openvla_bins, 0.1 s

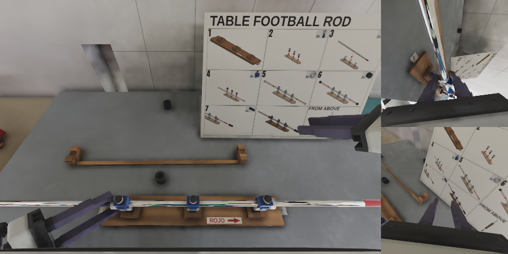R 331 -3 464, -40 -2 92, 82 -45 35, 42. L -211 201 428, 71 -27 65, 0 -93 -37, 42. Base. Head 0 52. Camera 1351, 0 -62 -79

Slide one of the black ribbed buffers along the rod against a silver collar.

128 128 128 128 128 128 83 125 130 121 128 128 128 83 128 128 128 128 128
